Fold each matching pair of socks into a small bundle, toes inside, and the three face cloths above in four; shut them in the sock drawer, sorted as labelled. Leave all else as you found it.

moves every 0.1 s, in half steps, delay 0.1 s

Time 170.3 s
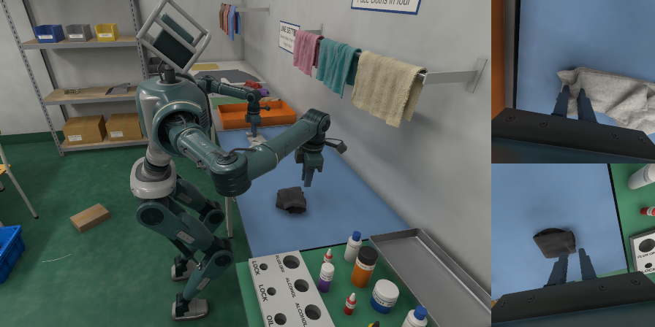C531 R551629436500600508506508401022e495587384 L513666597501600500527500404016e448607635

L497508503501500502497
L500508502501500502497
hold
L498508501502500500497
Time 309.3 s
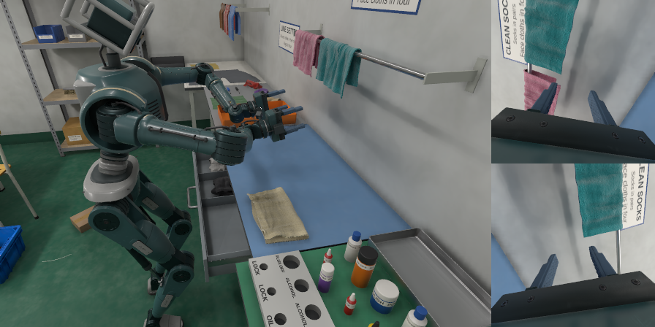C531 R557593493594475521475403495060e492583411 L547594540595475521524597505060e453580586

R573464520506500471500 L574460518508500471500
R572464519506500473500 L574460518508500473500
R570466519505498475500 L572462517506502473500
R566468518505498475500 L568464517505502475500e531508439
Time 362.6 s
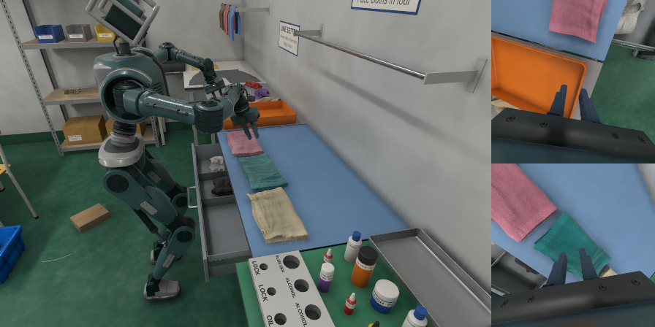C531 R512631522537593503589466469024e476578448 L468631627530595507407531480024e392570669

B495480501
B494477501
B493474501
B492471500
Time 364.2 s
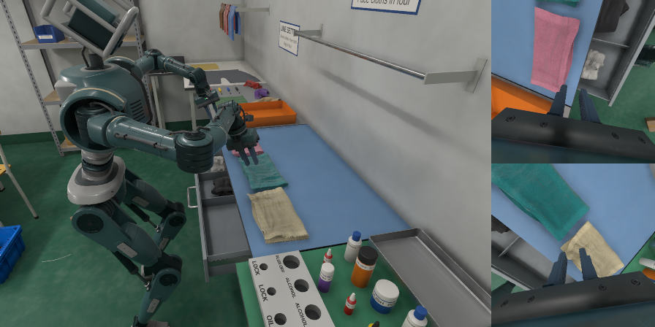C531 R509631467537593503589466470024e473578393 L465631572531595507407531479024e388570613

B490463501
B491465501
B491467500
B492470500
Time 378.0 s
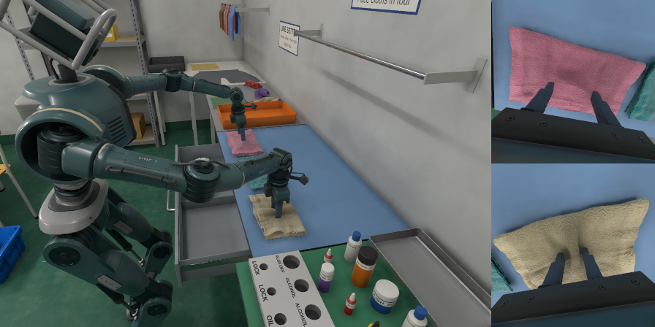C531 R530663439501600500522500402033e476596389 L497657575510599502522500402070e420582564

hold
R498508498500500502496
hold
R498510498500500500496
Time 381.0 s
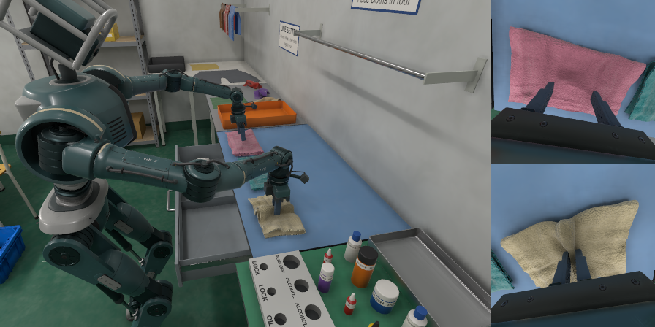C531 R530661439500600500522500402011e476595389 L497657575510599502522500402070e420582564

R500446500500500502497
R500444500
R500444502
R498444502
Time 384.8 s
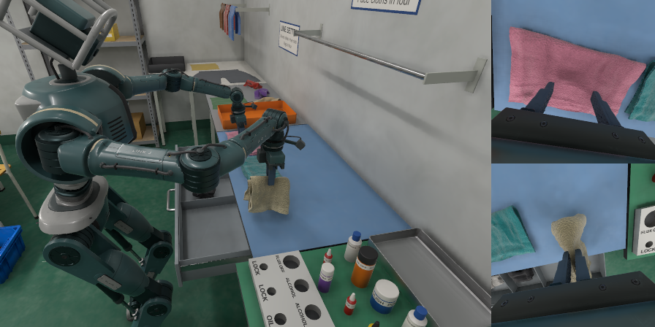C531 R523631440499600500522500402010e478582381 L497657575510599502522500402070e420582564

R453496516
R444498520
R437498525
R428496529
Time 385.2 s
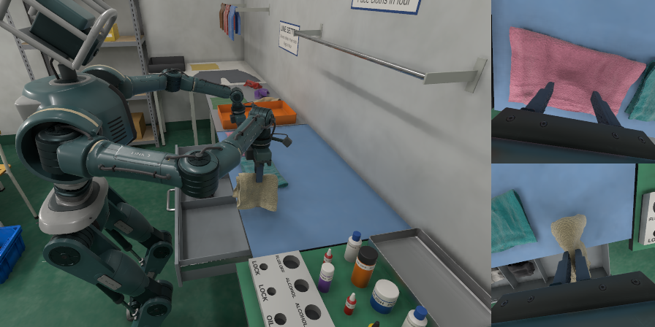C531 R512631444500600499522500402010e478583378 L497657575510599502522500402070e420582564

R423498532502500500500e499502496
R423498534
R425500534500500500500
R426502539
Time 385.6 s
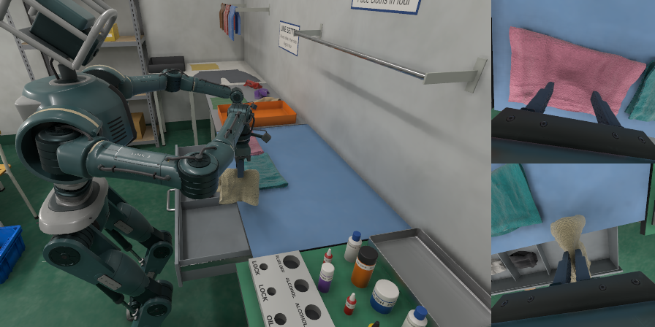C531 R495630451500600500522500402010e478584379 L497657575510599502522500402070e420582564

R423506542
R420512548
R417520551
R421530550
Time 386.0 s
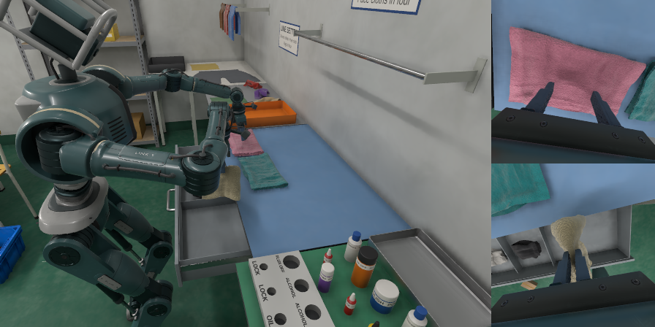C531 R480632459500600500522500402010e478586384 L497657575510599502522500402070e420582564

R430536548
R448540540502500500500
R462546531
R479554522506500501500e493524513
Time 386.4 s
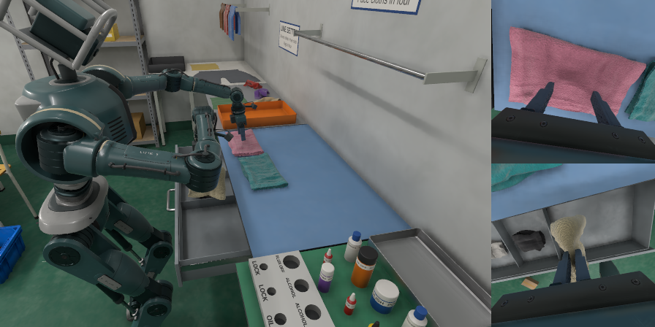C531 R467640468500600500522500402010e477591394 L497657575510599502522500402070e420582564

R488562516510500502500
R493568511510500500500
R494572507508498502500
R497570505508498502500
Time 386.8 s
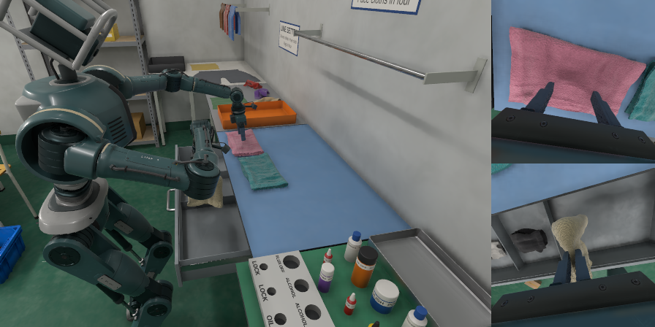C531 R464655472499600506522506403010e474600395 L497657575510599502522500402070e420582564

R499562504508500502500
R498552502
R500542500504500501500
R500524500
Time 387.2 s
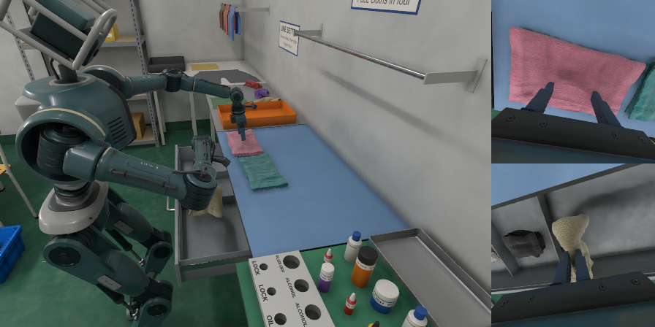C531 R464667472498600509522510403010e472606393 L497657575510599502522500402070e420582564

hold
hold
hold
hold
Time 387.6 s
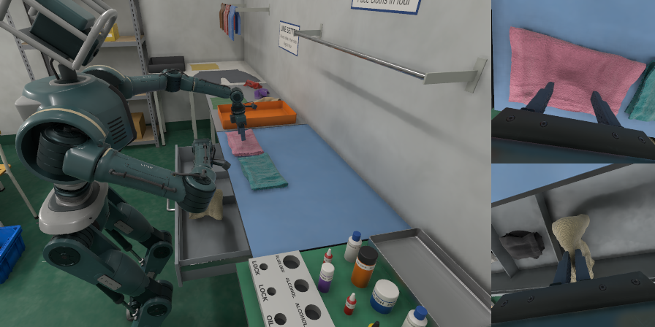C531 R464668472498599510522510403010e472607393 L497657575510599502522500402070e420582564

hold
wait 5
R500500500508500502500
R500502498516500504500
R501504496525500506500
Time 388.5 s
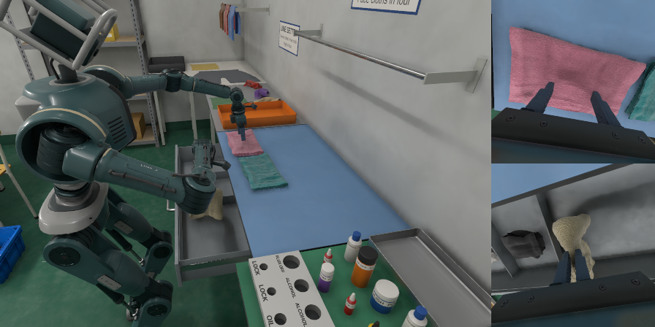C531 R464668472496599515522515404010e471607390 L497657575510599502522500402070e420582564

R501504496531500507500
R499504494533500507500e487514431
R501504494535500508500
R501506494537500508500
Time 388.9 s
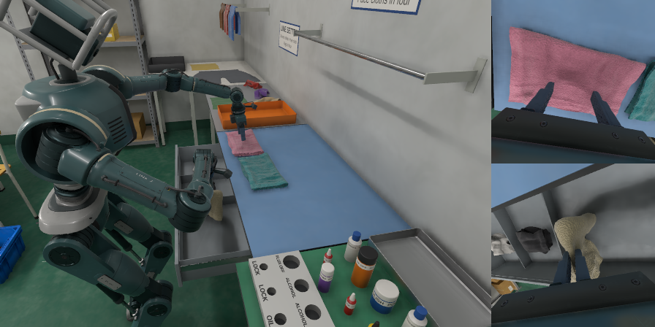C531 R464669471492594534521535409010e469610380 L497657575510599502522500402070e420582564

R501506494539500509500
R499504494537500508500
R499504494537502508500
R499504494535502508500
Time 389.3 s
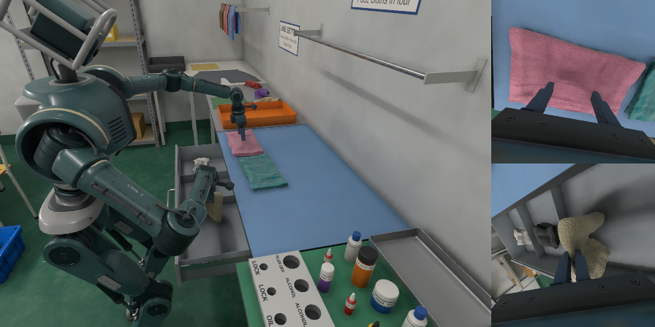C531 R465670470487581557518559421010e464614366 L497657575510599502522500402070e420582564

R501504494533500507500
R501504496527500506500
R503504497520500504500
R500502498512500503500
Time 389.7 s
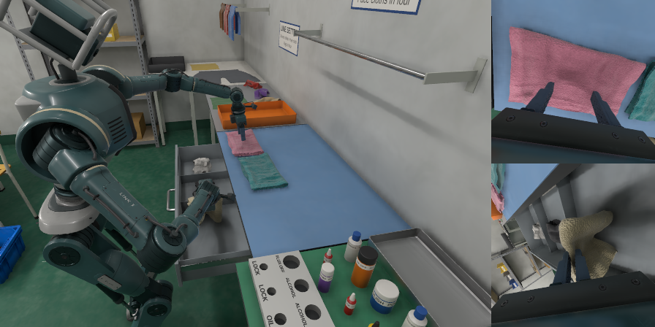C531 R465670469484566573514575435009e457618358 L497657575510599502522500402070e420582564

hold
hold
hold
hold
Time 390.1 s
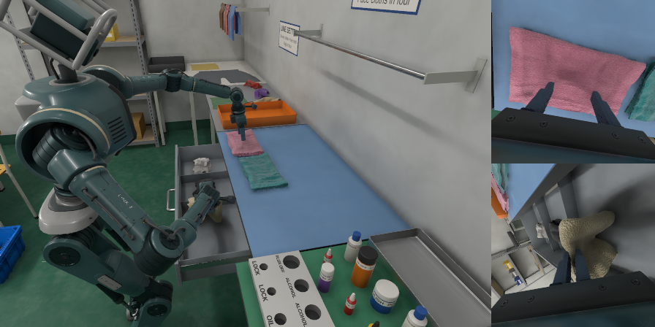C531 R465671469484564575514577438009e456619357 L497657575510599502522500402070e420582564

hold
R500498502
hold
hold
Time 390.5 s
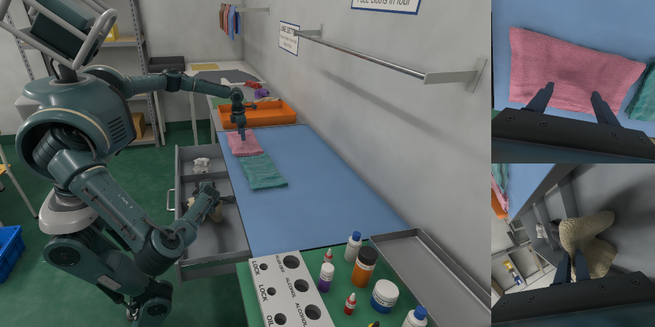C531 R465670469484564575514577438009e456619357 L497657575510599502522500402070e420582564

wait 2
R501506494
R503510488
R506516481
R507520477500500500500
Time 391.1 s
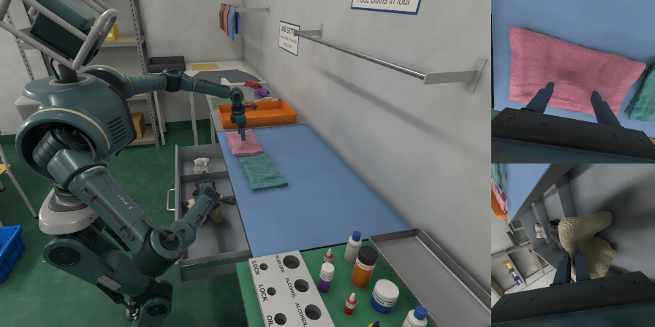C531 R465672467484564575514577438009e456619356 L497657575510599502522500402070e420582564

R509526471e495496487
R509528469498500500500e493496486
R509528467
R507528467496500501500
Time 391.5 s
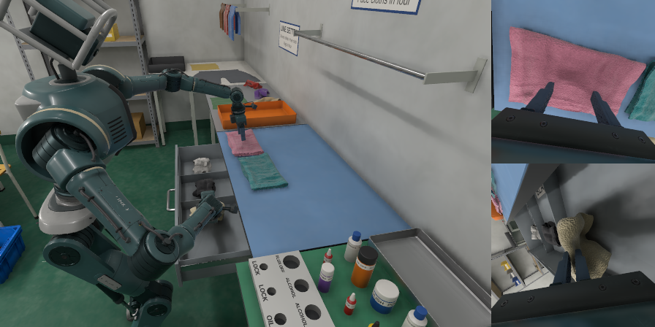C531 R467677461484565575514576437009e454618353 L497657575510599502522500402070e420582564

R507528467
R509528469496500499500
R507528469496500499500
R507528469496500499500
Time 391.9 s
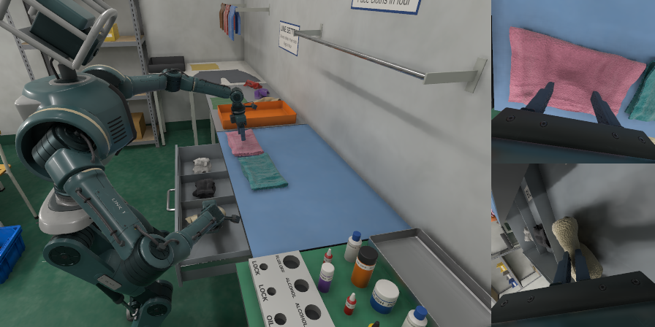C531 R469683455484567573514574435009e452619351 L497657575510599502522500402070e420582564

R507528471496500499500
R506526475496500499500
R504520480496500499500
R503514486
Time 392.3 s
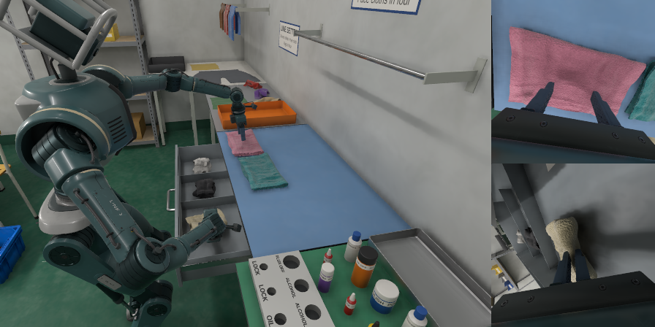C531 R470689449484569571514573433009e450619349 L497657575510599502522500402070e420582564

R502508492498500500500
hold
hold
hold
R500500498498500500519
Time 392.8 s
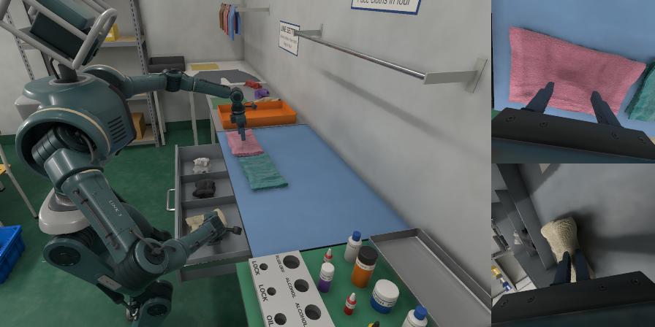C531 R471690447485570570515572432009e449620348 L497657575510599502522500402070e420582564

R503500497
R503500497
R501502496498500500500
hold
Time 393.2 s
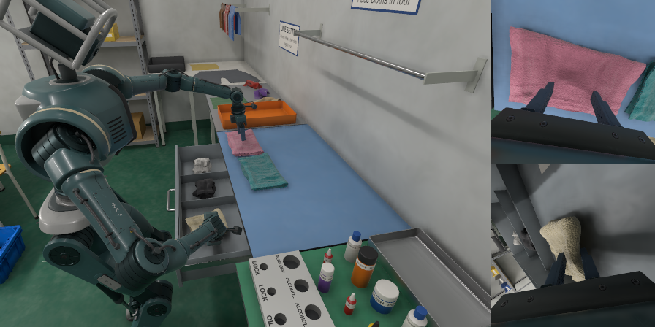C531 R471690447485570570515571431028e449619348 L497657575510599502522500402070e420582564

R500500498
hold
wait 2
R503492488498500500500
R506480475496498499500
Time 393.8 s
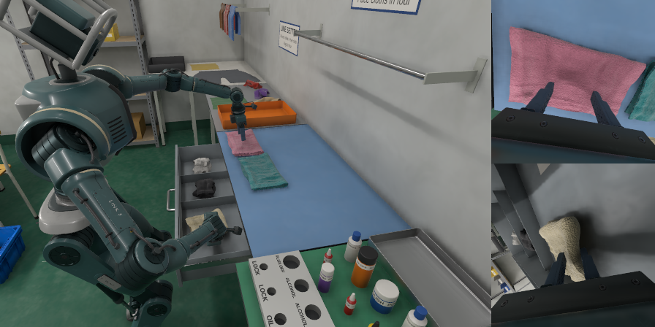C531 R471690447485571569515571431028e450619348 L497657575510599502522500402070e420582564

R510466463495498497500
R510456463492500498500
R511446470482500496500
R510438482471500493500
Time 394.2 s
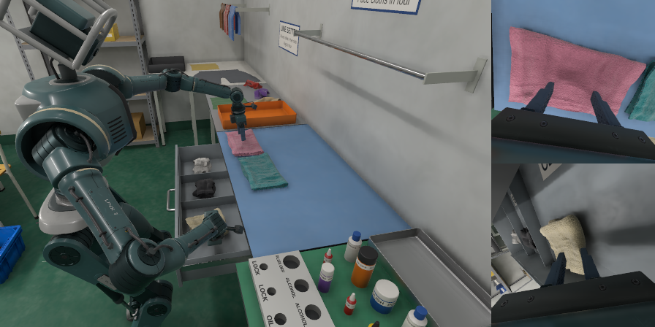C531 R473684440486574566516568428028e449614343 L497657575510599502522500402070e420582564

R514430491465500492500e541450507
R519428496463500492500
R520428500463500492500
R521430507461500491500
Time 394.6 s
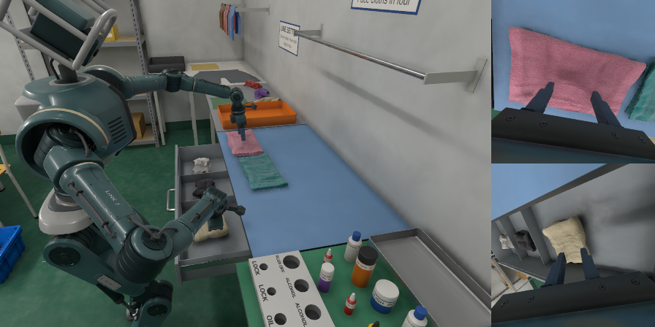C531 R475670437490587547519548415028e457604343 L497657575510599502522500402070e420582564

R522434513463500492500
R521440517467500493500
R519452517472500496500
R515464514478500497500
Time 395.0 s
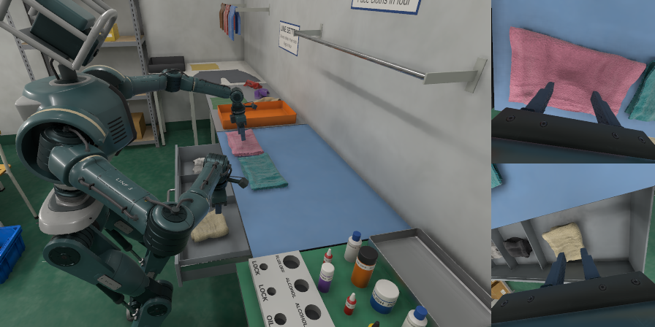C531 R480656439496597523521524405028e467597354 L497657575510599502522500402070e420582564

R508482508
hold
L500500500
hold
R500500500
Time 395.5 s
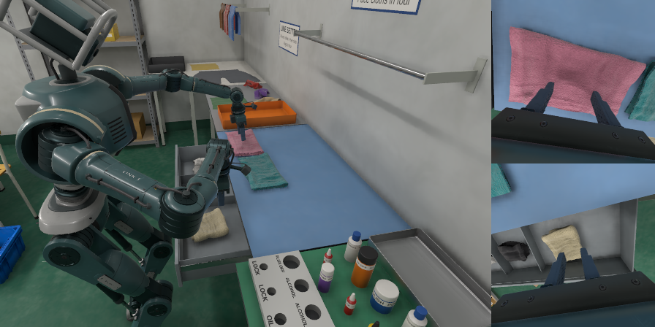C531 R482651441497599514521514403028e471595360 L497657575510599502522500402070e420582564

hold
R504494493
R508484483498500500500 L502502500
R513470470 L504504501
R517460459496500499500 L506506501500500498500
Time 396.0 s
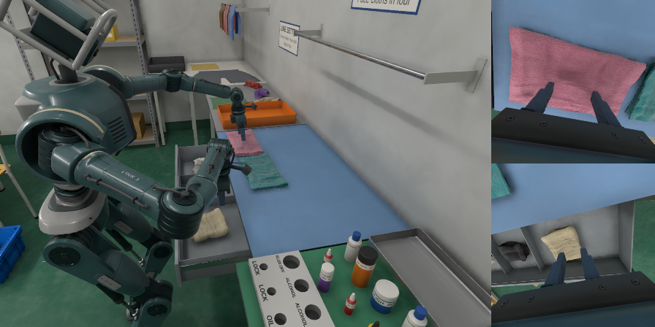C531 R482650440497599513521514403028e470594359 L498657575510599502522500402070e420582564

R522452446496500499500e489462459 L508506502
R525448434494500499500 L508506502500500498500
R527448426494500499500 L508508502
R527452424494500499500 L506510501500500498500
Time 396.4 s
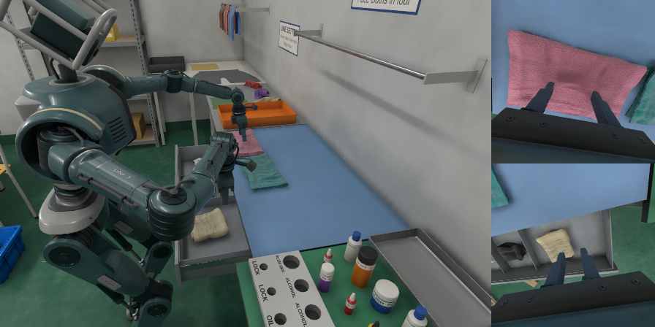C531 R487640429498599511521511403028e468587351 L499658576511599502522500402070e422583563

R529458425494498499500 L506508501
R528464422 L504508501
R529468418494500501500 L502510500
R529472416 L500510500
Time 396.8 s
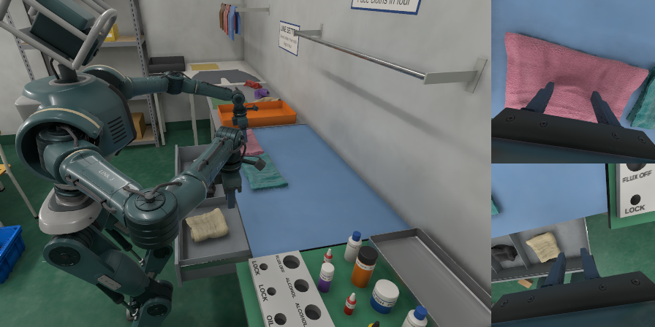C531 R492631413499600507522507403028e462582341 L500660576512599502522500402070e423584562

R529476416494500499500 L502508500
R527478414494500499500 L502508500
R527482416494500499500 L500510498
R523486423494500499500 L500510500
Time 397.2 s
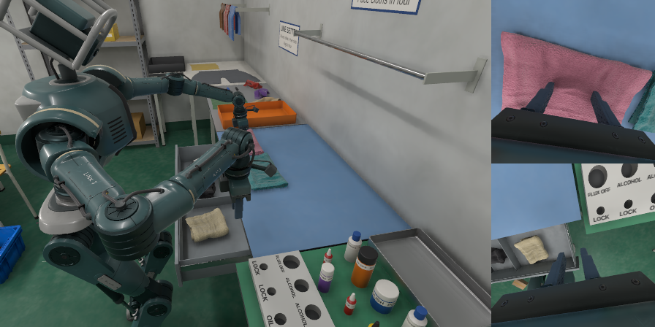C531 R498626395500600503522503403028e455579333 L500662576512599502522500402070e423585561

R521492435 L500508500
R515496450496500499500 L500506502
R509498467e488490489
R504498484
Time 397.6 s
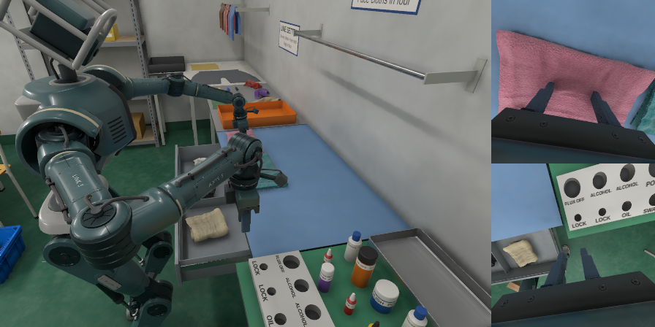C531 R502624381500600501522501403028e450578328 L500664576512599502522500402070e424586560

hold
hold
hold
L500502500
L500504500
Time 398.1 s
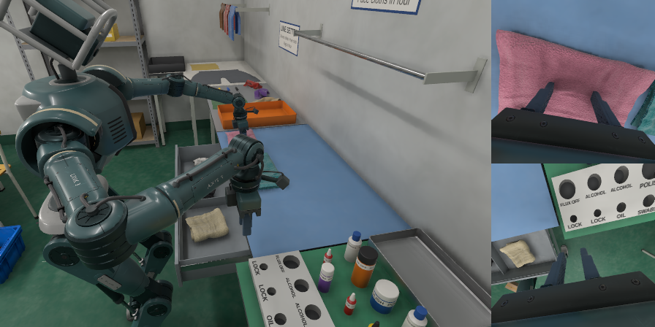C531 R503624379500600500522500402028e449577328 L500664576512599502522500402070e424586560

L502508500
L502508500
L502508498
L500508498
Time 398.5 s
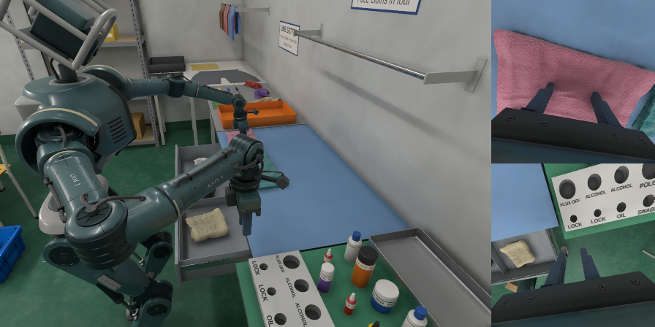C531 R503624379500600500522500402028e449577328 L500665576512599502522500402070e424587560

L500508500
hold
L500506500500500500500
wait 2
L500508500500500500496
hold
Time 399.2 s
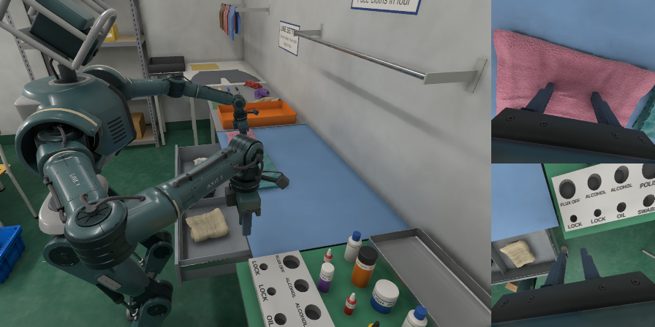C531 R503624379500600500522500402028e449577328 L501665576512599503522500402070e424587560

hold
L498508500500500500496
hold
L498508500500500500496
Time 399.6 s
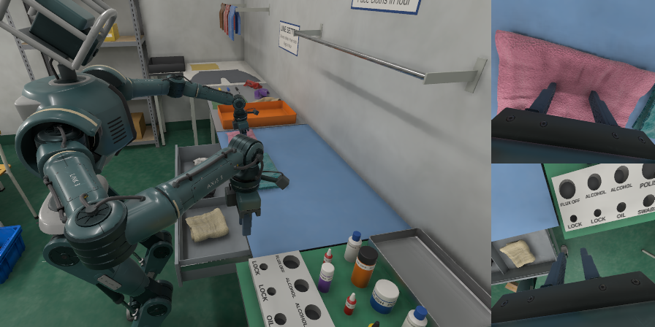C531 R503624379500600500522500402028e449577328 L501665576512599503522500402063e424587560

hold
L498510500500500502496
hold
L498508500500500502496
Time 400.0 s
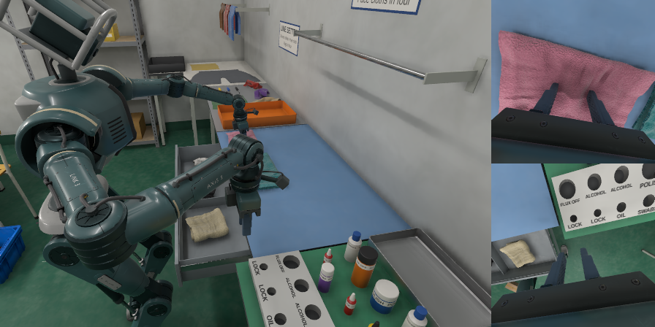C531 R503624379500600500522500402028e449577328 L501665576512599503522500403055e424587560

hold
L498510500500500500496
hold
L498510500500500500496
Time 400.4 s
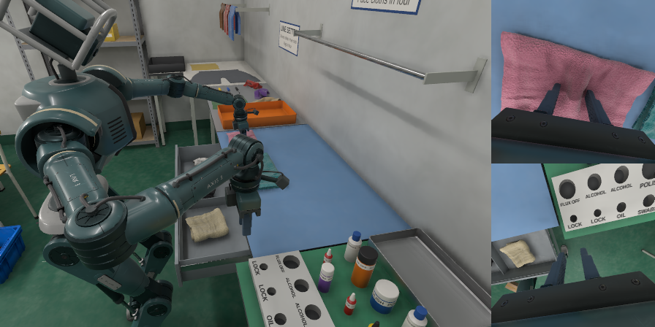C531 R503624379500600500522500402028e449577328 L501665576513599503522500403048e424587560

hold
L498508500500500502496
hold
L498510500500502502496
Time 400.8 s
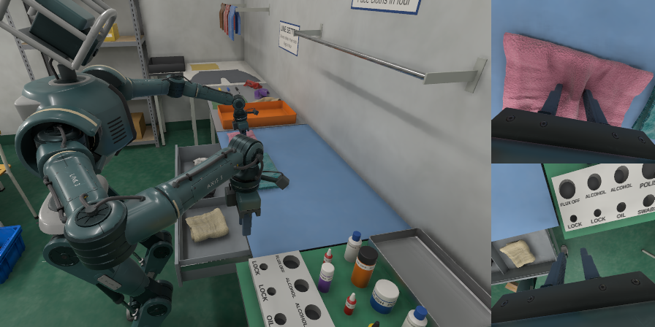C531 R503624379500600500522500402028e449577328 L501665576513599503523500403040e424587560

hold
L498510500500500500496
hold
L498508502500500502496
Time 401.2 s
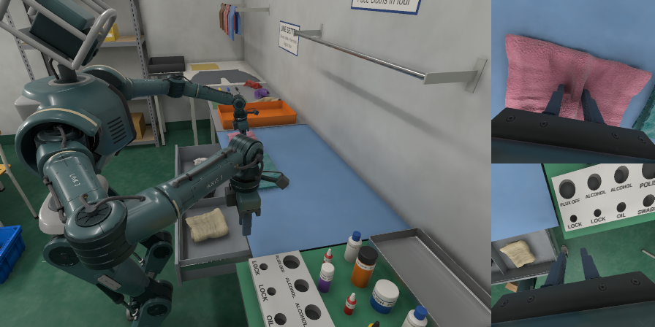C531 R503624379500600500522500402028e449577328 L501665576513599503522500402033e424587560

hold
L498510500500500502496
L498510500500500500500
L498510500500500500496
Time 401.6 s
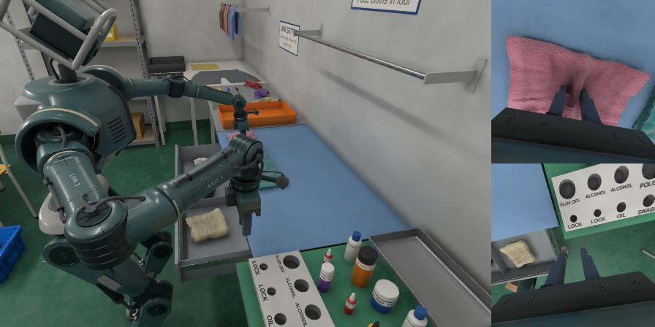C531 R503624379500600500522500402028e449577328 L501665576512599503522500402026e424587560

hold
L498510500500500502496
hold
L498510500500500500496
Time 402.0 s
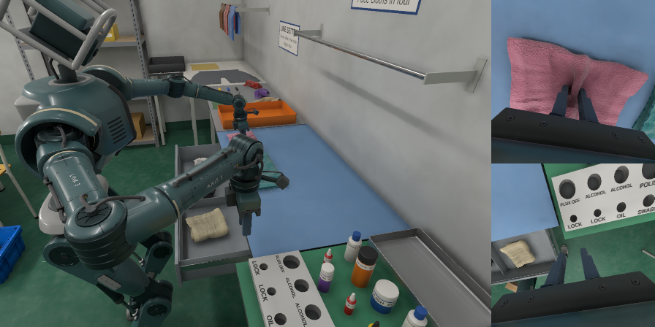C531 R503624379500600500522500402028e449577328 L501665576513599503522500403019e424587560

hold
L498510502500500502496
hold
L498510500500500502496
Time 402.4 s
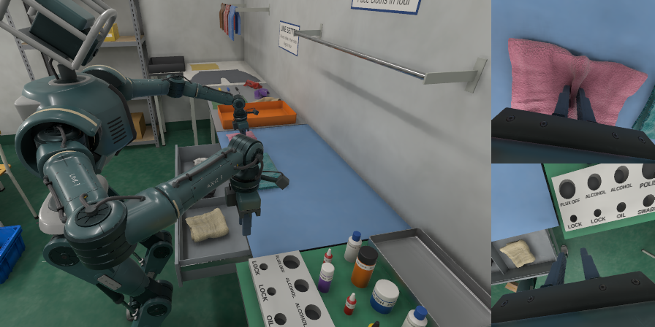C531 R503624379500600500522500402028e449577328 L501665576513599503522500403014e424587560

hold
L498510500500500500497
hold
L498510500500500500497
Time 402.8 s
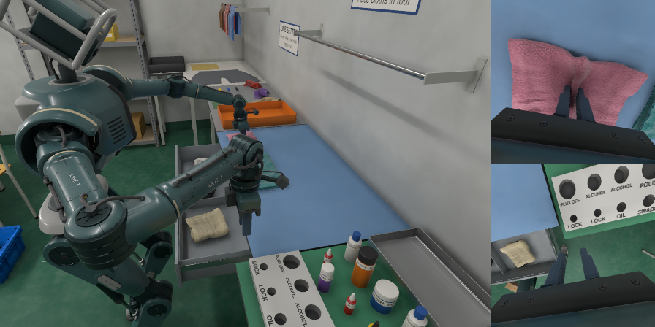C531 R503624379500600500522500402028e449577328 L501665576513599503522500403012e424587560

hold
L498510500500500502497
hold
hold
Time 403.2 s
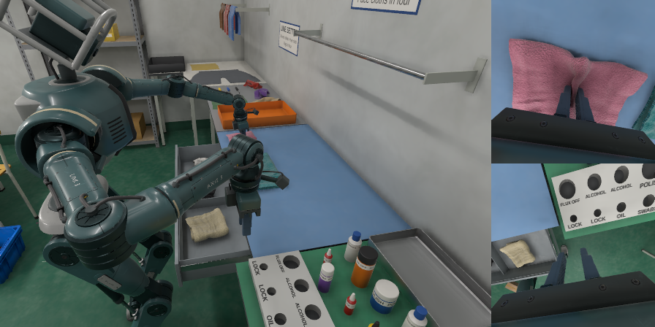C531 R503624379500600500522500402028e449577328 L501665576513599503522500403011e424587560

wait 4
L498494500
L498484500
L498474500500500500497
R500500500 L498466500
